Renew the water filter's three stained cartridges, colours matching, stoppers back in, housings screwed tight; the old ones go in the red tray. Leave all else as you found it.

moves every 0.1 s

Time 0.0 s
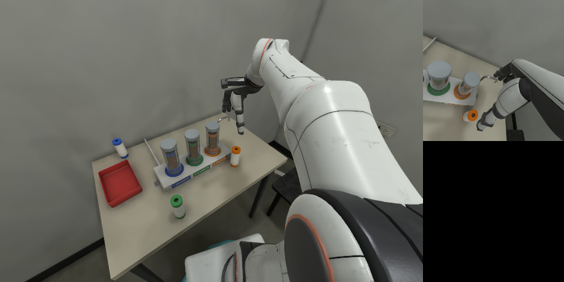C542 R519587389500600500473500596136t521485675i530648677m506649678r482650673l460647646e524529256

hold
hold
Ri501500500m501500500r500485502l500497502
Ri503500500m502500500r501441491l502469509
Rm503500500r502417458l509424494
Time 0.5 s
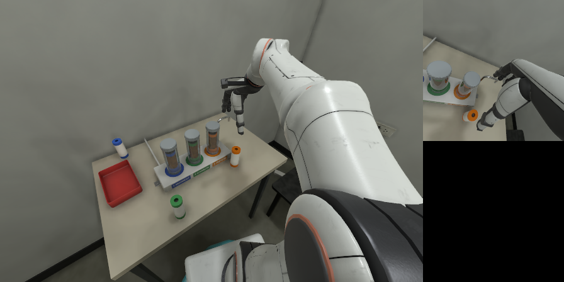C542 R519587389500600500473500596136t521485675i532648677m507649678r483604669l462624654e524529256

Ri502501500r503433425l510416454
Rr502472437l506449436
Rr501496469l501488453
Rr501500493l500501482
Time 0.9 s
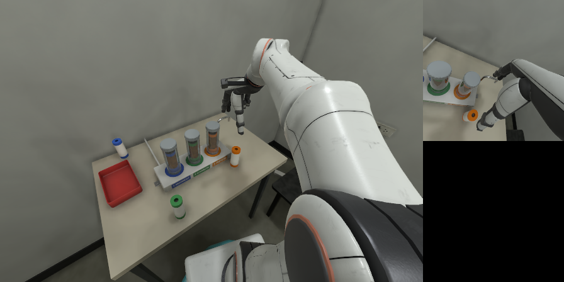C542 R519587389500600500473500596136t521484675i533648677m509649678r485557596l469554590e524529256

Ri501499500r501500497l501501493
R494499497t500506502i501494501m500494500r500500498l501501495
R485497493t500511501i500490500m500488500
R473495487t500511501i500494499m500488500
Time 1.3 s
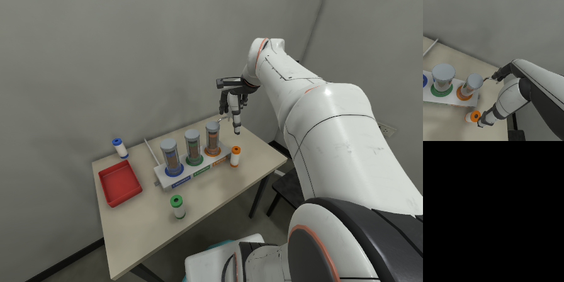C542 R516587387500600500473500596128t522491677i533638680m509643678r486557594l470555585e524529254

R462493482500499500500t500511500i500496498m500488500
R455492479t500511500i500493499m500488500
R453492479t500511500i500489500m500488500
R451492478t500511500i500489500m500489500
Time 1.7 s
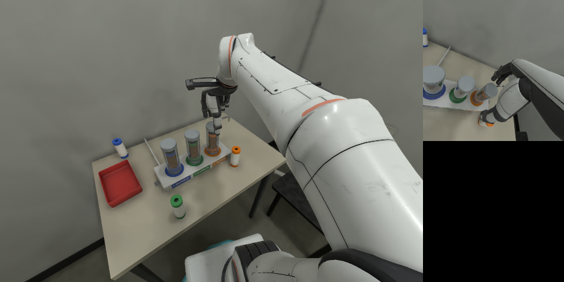C542 R495583378501600500472500596097t522507677i533626678m509625678r486557594l470555584e529530248

R451492477499499501500t500504500i500495500m500495500
R452493478t500503500i500496500m500496500
R452494478500498501500t500503500i500496500
R455495479
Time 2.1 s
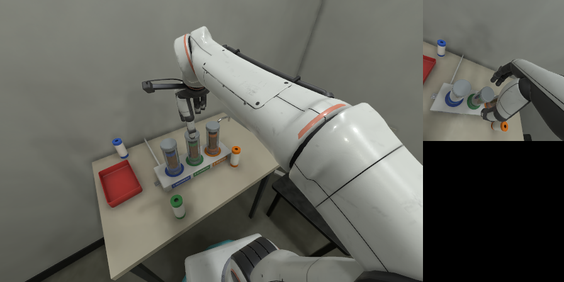C542 R473581368501600501471499596086t522512677i533620678m509619678r486557594l470555584e536531248

R459496481t500504500m500497500r500500499
R466498485t500513499i500494500m500493499r500500496l500501497
R474500489499499501500t499500500i501500500m500501500r500501500l501500500
R483502492t500496500i500502500r500500501
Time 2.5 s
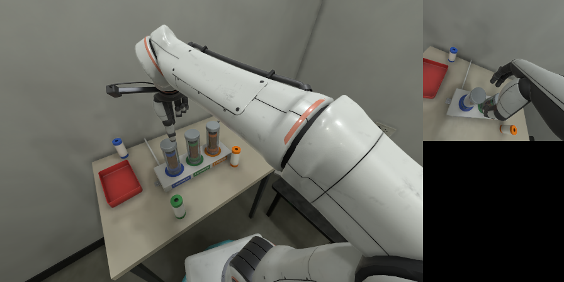C542 R460580362501600500470500595078t521518677i534617678m509617678r486557593l470556583e539530253

R489503494i500503500r500500502l500499502
R493503496t500498500
R496503498
R498503499
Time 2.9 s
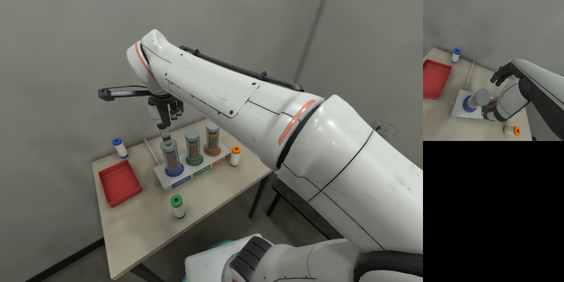C542 R456581361500600500470500595084t521514677i534619678m509619678r486557594l469555585e539530254

hold
R500501500
hold
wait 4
R502499500
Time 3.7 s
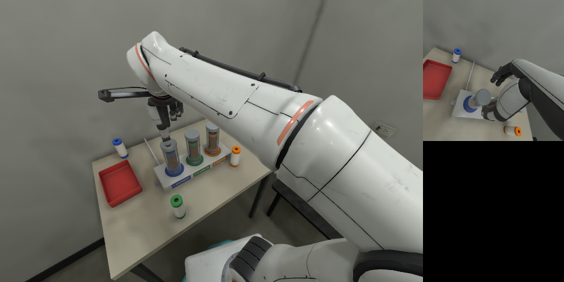C542 R456582361500600500470500595084t521514677i534619678m509619678r486557594l469555585e539530254

hold
hold
R501502500
R499511500
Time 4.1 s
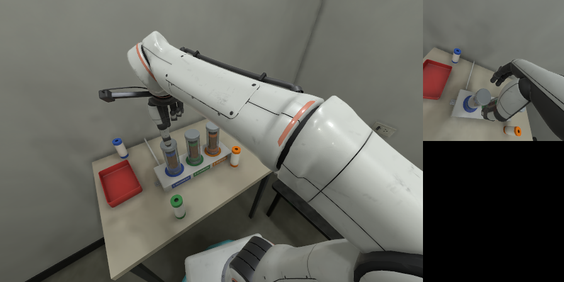C542 R456582361500600500470500595084t521514677i534619678m509619678r486557594l469555585e539530254

R498521501
R498523501
R500520500
R501514500
